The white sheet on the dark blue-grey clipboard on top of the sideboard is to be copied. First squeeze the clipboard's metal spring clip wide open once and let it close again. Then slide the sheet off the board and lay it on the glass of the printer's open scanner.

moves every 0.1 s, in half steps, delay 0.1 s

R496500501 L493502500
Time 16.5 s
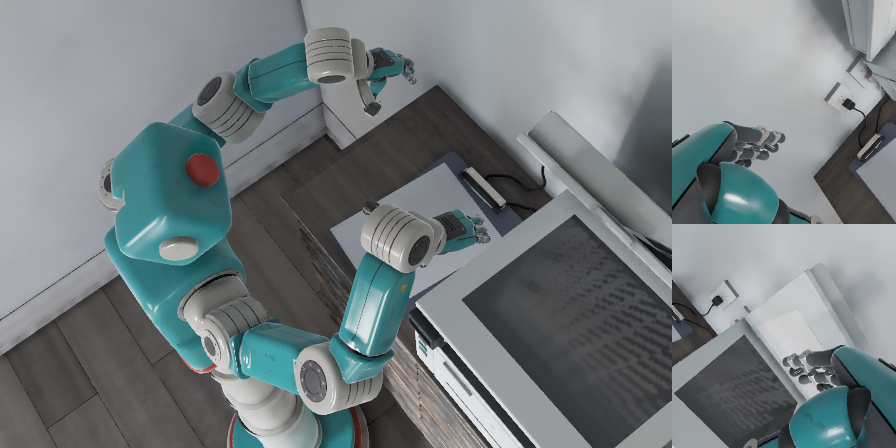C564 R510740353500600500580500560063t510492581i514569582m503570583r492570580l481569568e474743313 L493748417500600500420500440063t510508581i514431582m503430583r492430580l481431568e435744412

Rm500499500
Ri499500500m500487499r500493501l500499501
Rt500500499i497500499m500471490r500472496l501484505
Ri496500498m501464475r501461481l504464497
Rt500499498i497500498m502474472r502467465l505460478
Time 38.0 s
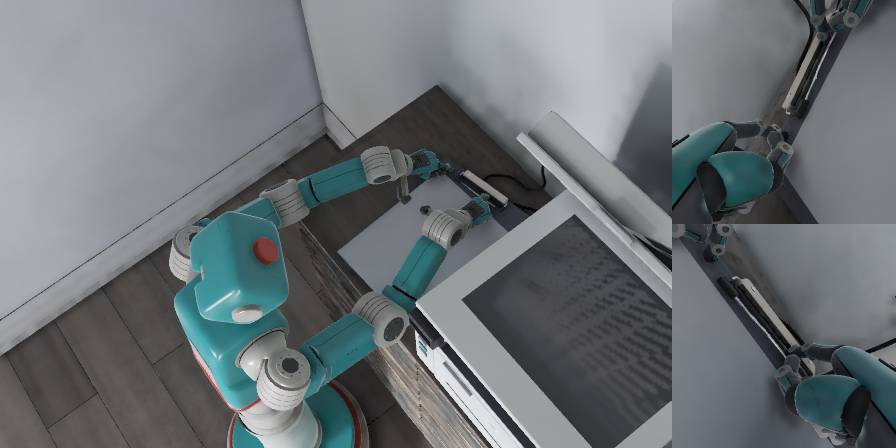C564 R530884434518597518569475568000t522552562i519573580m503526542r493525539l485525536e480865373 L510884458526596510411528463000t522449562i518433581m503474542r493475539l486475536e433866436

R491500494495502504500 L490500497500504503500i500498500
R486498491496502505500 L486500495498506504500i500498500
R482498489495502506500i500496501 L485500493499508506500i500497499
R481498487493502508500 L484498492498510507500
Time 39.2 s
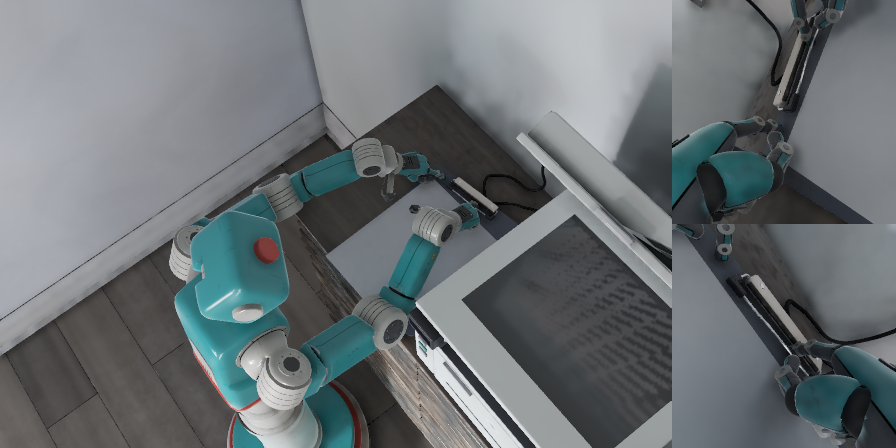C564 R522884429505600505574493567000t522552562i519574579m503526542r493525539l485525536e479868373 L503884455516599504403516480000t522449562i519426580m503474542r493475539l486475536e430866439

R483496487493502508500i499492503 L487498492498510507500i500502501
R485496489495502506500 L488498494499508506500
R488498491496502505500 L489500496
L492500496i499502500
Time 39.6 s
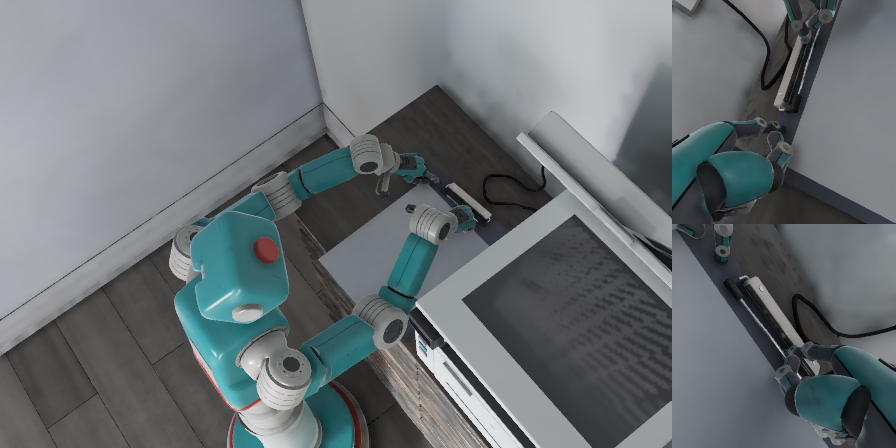C564 R519883427500600500575500566000t522552562i519572581m503526542r493525539l485525536e479867373 L501884455512599502402512487000t522449562i520427580m503474542r493475539l486475536e429866440

hold
hold
hold
R498494497i500495501
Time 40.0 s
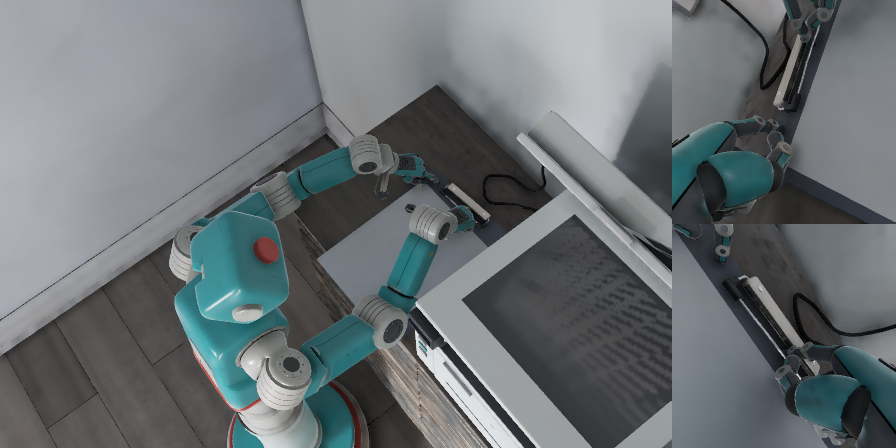C564 R519883427500600500575500566000t522552562i519572581m503526542r493525539l485525536e479867373 L500884454512599502402512487000t522449562i520427579m503474542r493475539l486475536e429866440

R499488498 Li499503501
R498476501500500497500i499495501 Li499502501
R498464507504500495500i499497501
R500466517511498487500i500503499
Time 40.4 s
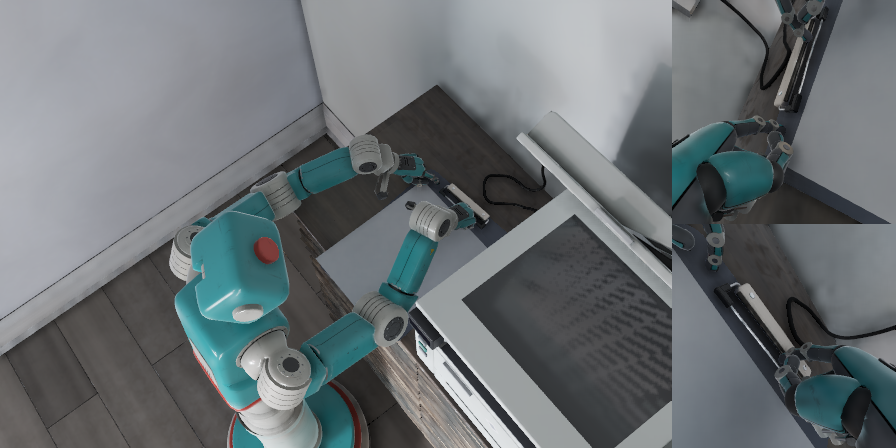C564 R519879428501600500575499566000t522552562i519567582m503526542r493525539l485525536e480866373 L500884454512599502402512487000t522449562i519427580m503474542r493475539l486475536e429866440

R503474528517498483500i500506498 Li498503501
R505478534521498477500e501492504
R505480534521500477500i500503499e502490503
R505484526516500481500e501490504
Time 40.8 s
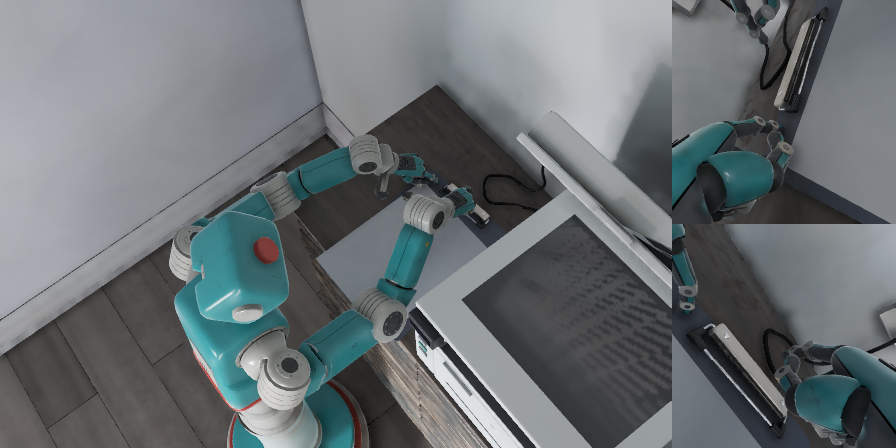C564 R521874435514598512573482566000t522552562i519572580m503526542r493525539l485525536e479864375 L500884454512599502402512487000t522449562i519428580m503474542r493475539l486475536e429866440

R501488519512498486500e499492506 Li499503502
R499492508
R497496500503500498500 Li499503501
R498498497 Li499503501
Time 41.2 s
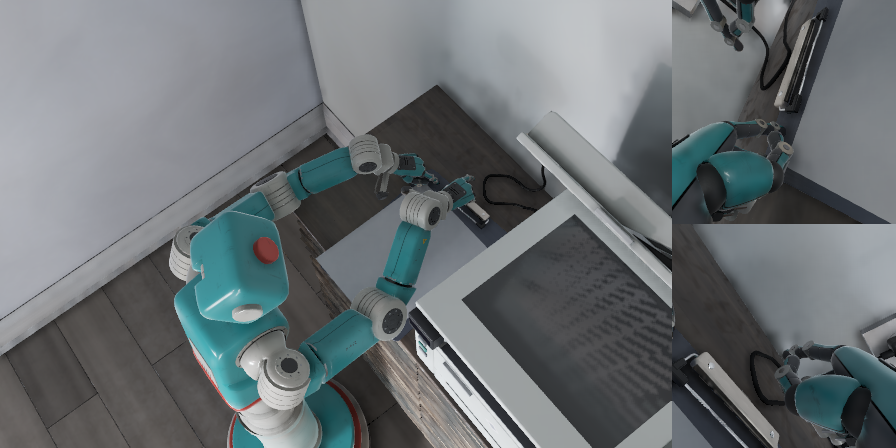C564 R522872439521596519571471564000t522552562i519572580m503526542r493525539l485525536e480863375 L500884454512599502402512487000t522449562i519428581m503474542r493475539l486475536e429866440

R498500497
Li499502501
Rt500495505i499500500
Rt498479515i496499500m501501502r500500501 Li499501500
Rt494460519i493498500m501501503r500501502l501500501
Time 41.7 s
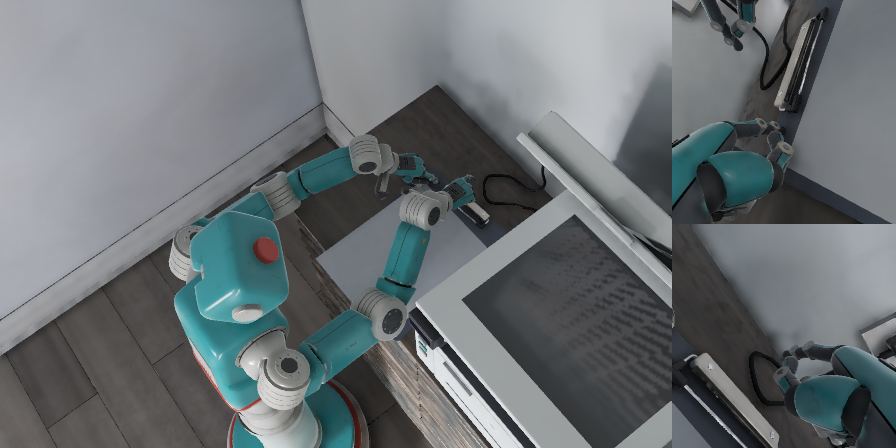C564 R522872439522596519571471564000t522549565i518572580m503526542r493525539l485525536e479863375 L500884454512599502402512487000t522449562i519427580m503474542r493475539l486475536e429866440

Rt491451512i494497500m501502505r500501504l501501503
Rt492461503i495498500m500501504 Li499502501
Rt493476498m500501503
Ri499500500m500501502
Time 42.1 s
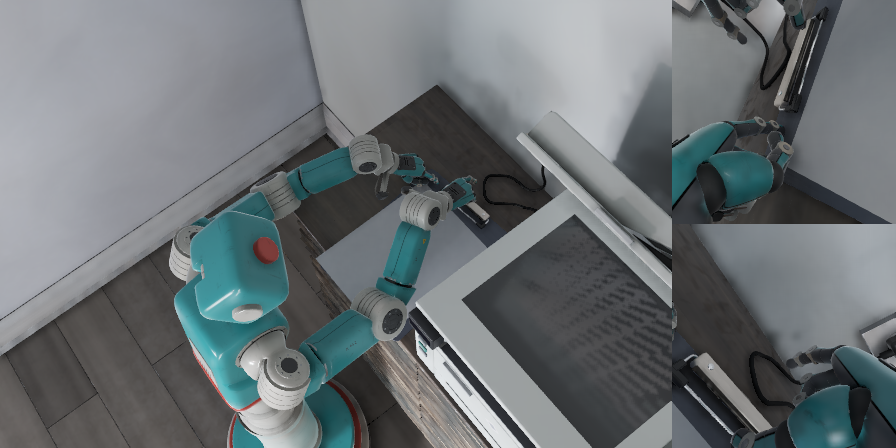C564 R522872439522596519571471564040t513499581i511570580m504528548r493526542l486525538e479863375 L500884454512599502402512487000t522449562i519427580m503474542r493475539l486475536e429866440

Rr500501501l500500501
Rt499501498i500497498
R499504498t500509495i500488493
R500510497502500499500t500511492i500488493
R502516499t500510494i500490495
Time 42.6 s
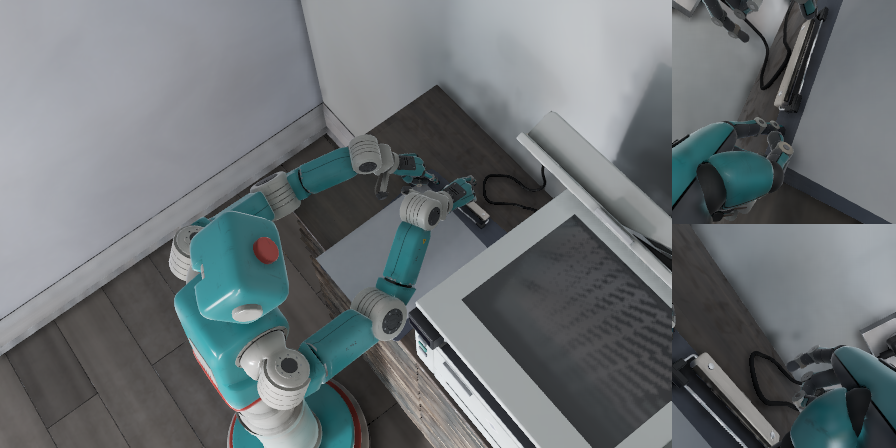C564 R522872439522596519571471564040t510496578i510564578m504529549r493527543l486525539e479863375 L500884454512599502402512487000t522449562i519427580m503474542r493475539l486475536e429866440

R502520499503500498500t500508496i500498498 Li499502500
R500524500502500496500i500497500
R502522499502500496500t501506499i501493499
R503520500t500501500i500498500 Li499503501
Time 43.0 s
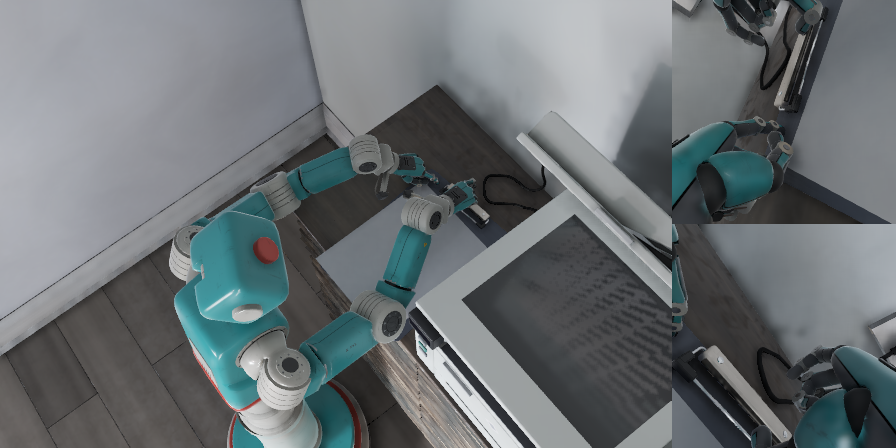C564 R523876439523595521571469564024t510508572i510555573m504529549r493527543l486525539e479865374 L500884454512599502402512487000t522449562i519428580m503474542r493475539l486475536e429866440

R503518500t500508499i501492498m500500499r500500499l500500499 Li499502501
R500514500t500499500i500502500m499500500r500500501l500501500
R499508498r500500501
R499504498 Li499503501
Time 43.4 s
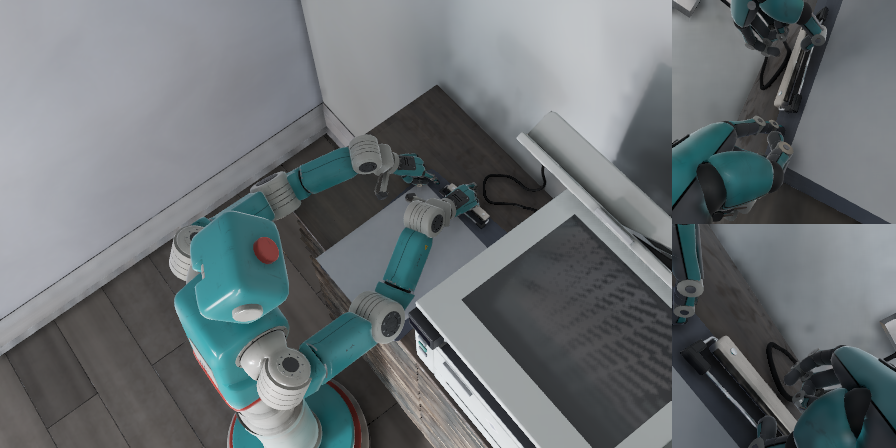C564 R524881440524595521570468563016t510513571i511548572m504529549r493527543l486526539e478866375 L500884454512599502402512487000t522449562i519427580m503474542r493475539l486475536e429866440

hold
Rm501500500l500499500
hold
hold
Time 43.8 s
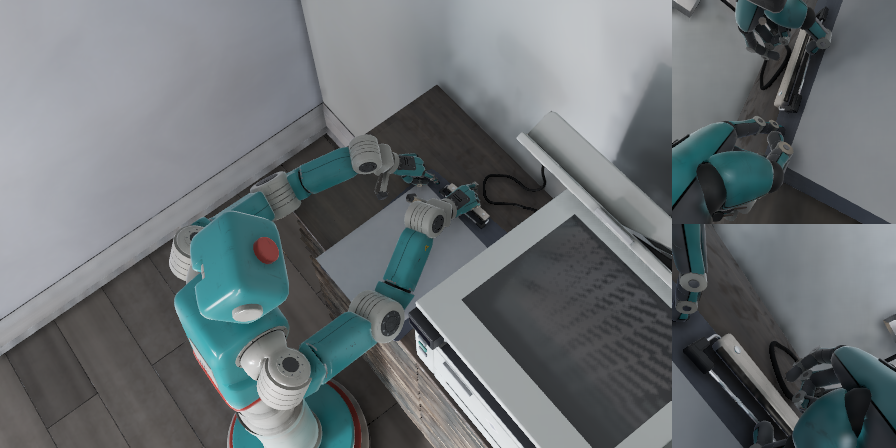C564 R525881440524595521570468563021t510509572i511553572m504529549r493527544l486526539e478866375 L500884454512599502402512487000t522449562i519428580m503474542r493475539l486475536e429866440

L496506498
L496512498
L498514497i499504502
L499514498i499504502
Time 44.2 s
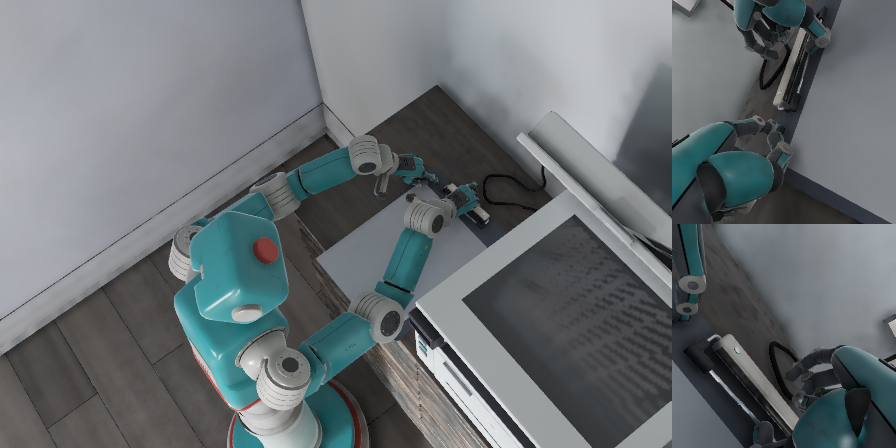C564 R524881440524595521570468563022t510509572i511553572m504529549r493527544l486525539e478866375 L500884454513599502402513487000t522449562i519426579m503474542r493475539l486475536e428867440

L499514498
L500516497
L500516497
R498498497 L498516497
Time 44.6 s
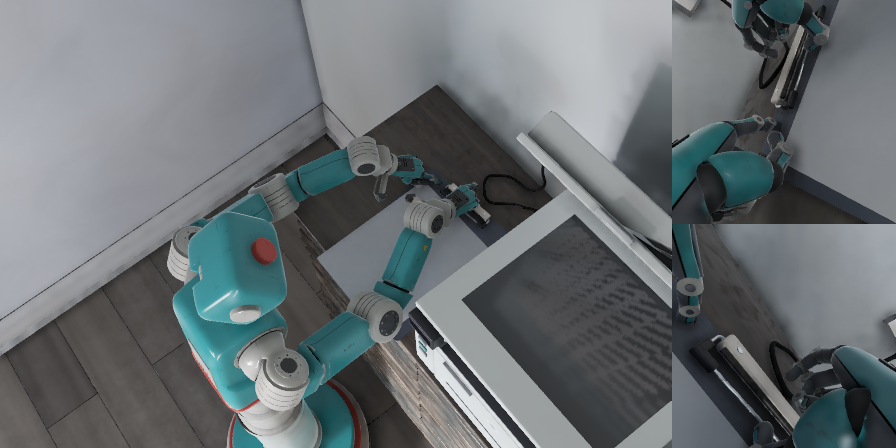C564 R524881440524595521570468563022t510509572i511553572m504529549r493527544l486525539e478866375 L500885454514599502402514487000t522449562i520422578m503474542r493475539l486475536e428867440

hold
Li498512505
Li498514506
Li498515506
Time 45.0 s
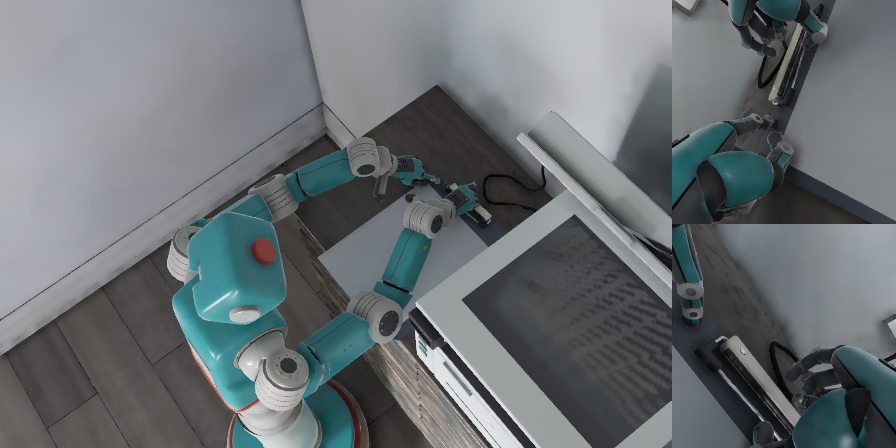C564 R524881440524595521570468563022t510509572i511553572m504529549r493527544l486525539e478866375 L500886454515599502402515487000t522449562i520420576m503474542r493475539l486475536e428868440

R500498497502500499500 Li498516507
R502500499503500498500 L499514498i498517507
R503502498505500496500 L499516498i498518507
R503504498505500496500 L499518496i498519507
R502508499 Li497520507
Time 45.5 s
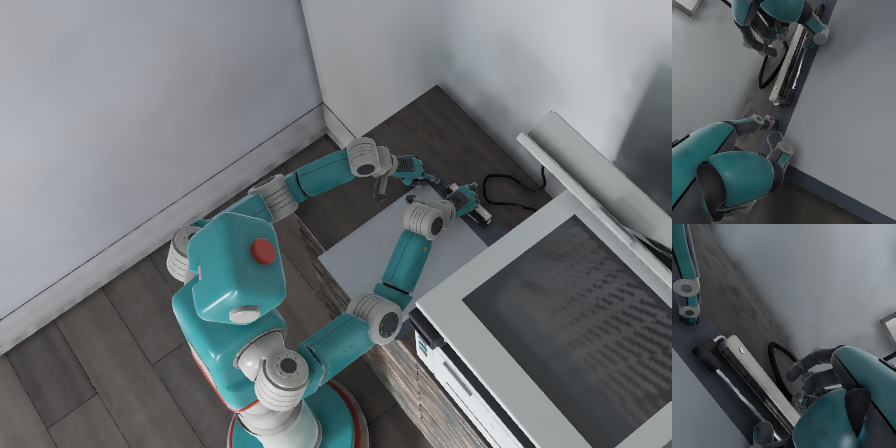C564 R525881440526594523570465563022t510509572i511553572m504529549r493527544l486525539e478867375 L500886454515599502402515487000t522449562i520420577m503474542r493475539l486475536e428868440

R500510497 Li497521507
R500510497 L499518498i498522507
R502500499 Li498523507
Li498525507
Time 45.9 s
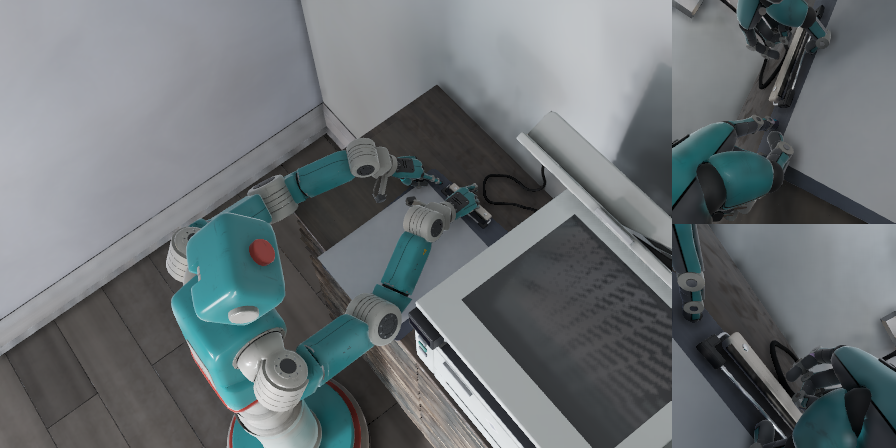C564 R525882440526593524570464562021t510510572i511553572m504529549r493527544l486525539e478867374 L500886454516599502402516487000t522449562i519420577m503474542r493475539l486475536e428868440

Rt500498501
R499500498t499499501 Li497526507
L498518497500502510500i497527506
Li497528506
R500500497
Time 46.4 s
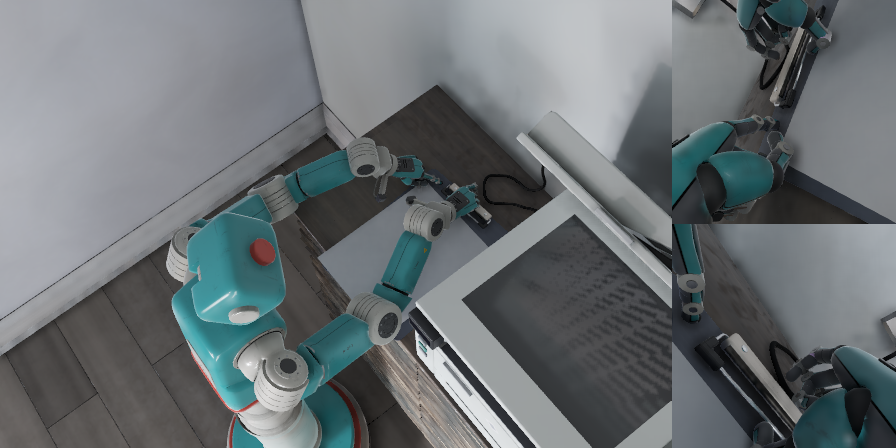C564 R525882440526593524570464562022t510509572i511553572m504529549r493527544l486525539e478867375 L500886454516599501402516487000t522449562i519421577m503474542r493475539l486475536e428868440

hold
hold
Li498528506
hold
hold
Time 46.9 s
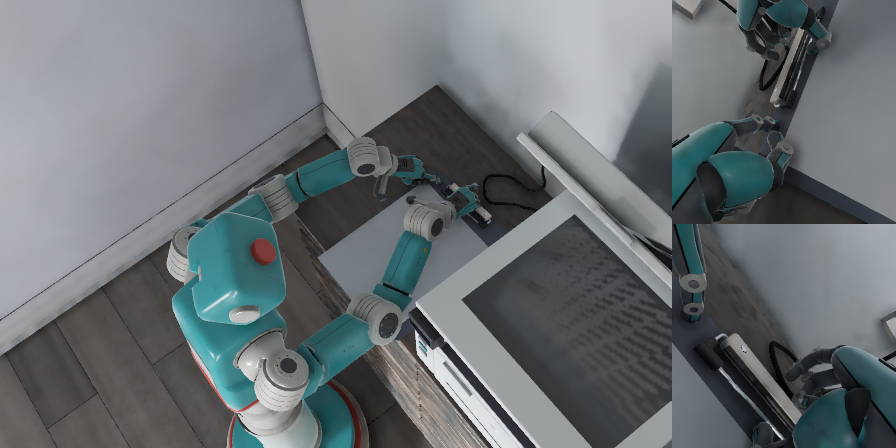C564 R525882440526593524570464562022t510509572i511553572m504529549r493527544l486525539e478867375 L501885454516599501402516487000t522449562i519421577m503474542r493475539l486475536e428868440

R503500500
R505500504t500499500
R508500507
R508500507e505478506 Li498529506
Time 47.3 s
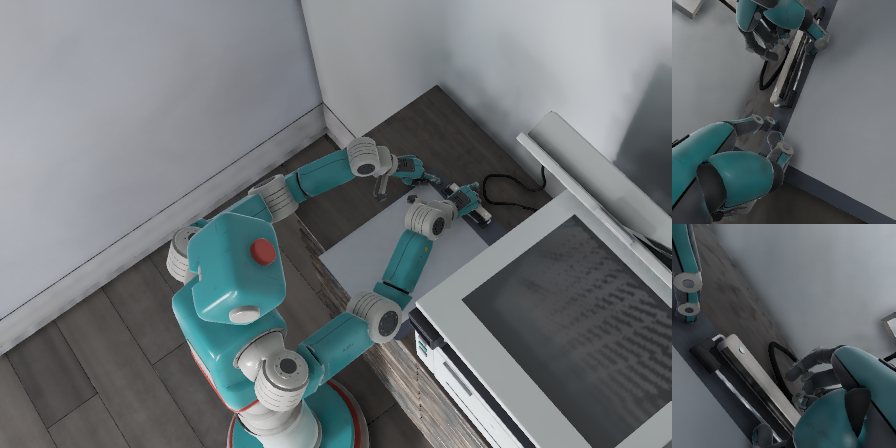C564 R526882441526594524570465562023t510508572i511553572m504529549r493527544l486525539e478866375 L501885454516599501402516487000t522449562i519421577m503474542r493475539l486475536e428868440

R505500504
Rt500502500
hold
Rt500503500
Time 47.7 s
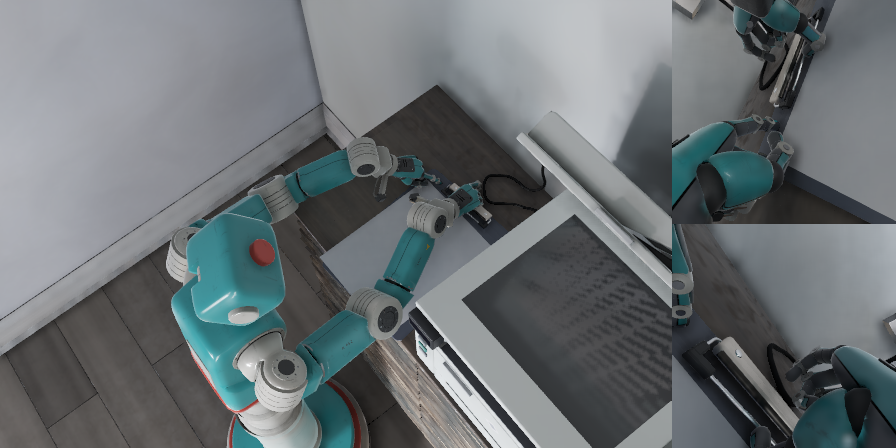C564 R526882441526594524570465562024t510506572i511553572m504529549r493527544l486525539e479863376 L500885454516599501402516487000t522449562i519421577m503474542r493475539l486475536e428867440

Rt500504500
hold
Rt500505500 L496520498
R503496500
R503490500500500497500t500506500
R503484500505500494500t500506499
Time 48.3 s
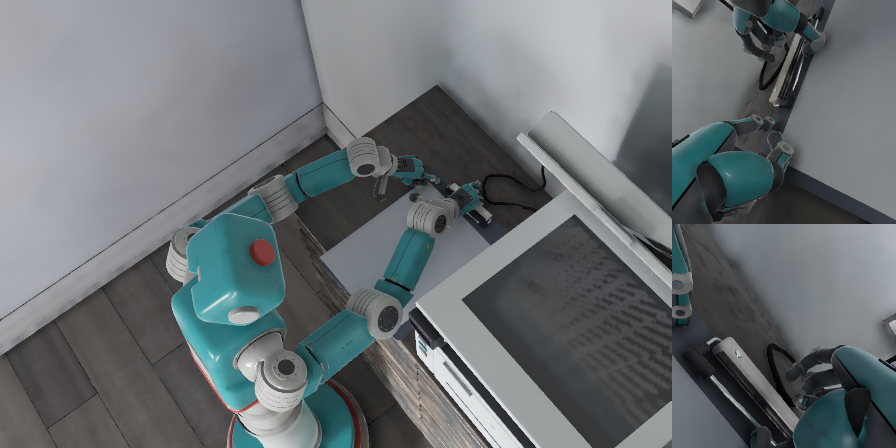C564 R526882441526594524570465562024t510506572i511553572m504529549r493527544l486525539e479863376 L500885454516599501402516487000t522449562i519421577m503474542r493475539l486475536e428867440

R501482502511500487500t500507499e509508486
R501480502514498485500 Li498529506
R498480501514498485500t501508498
R497482500512500489500t501508497
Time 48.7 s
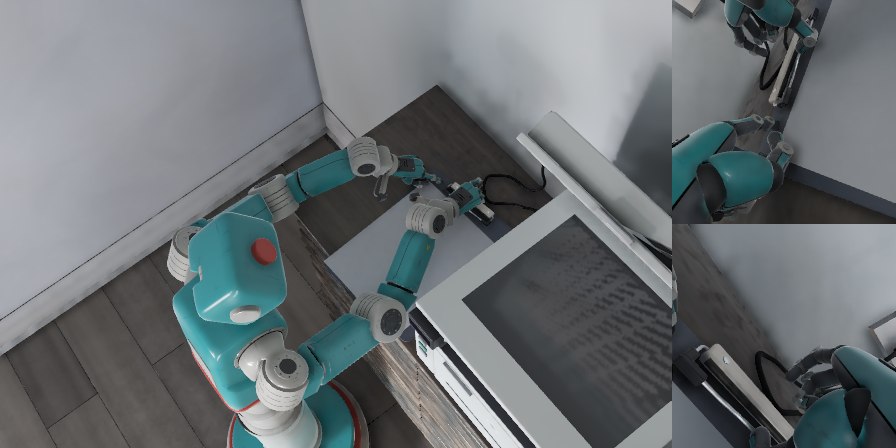C564 R528879442533590529567457560024t510507573i511553572m504529549r493527544l486525539e480865374 L501886455516599501402516487000t522449562i519421577m503474542r493475539l486475536e428868440

R497482500508500491500
R498484501507500492500t502508497
R498486501507500492500t502507496 L495520496
Rt502507496 Li499529506
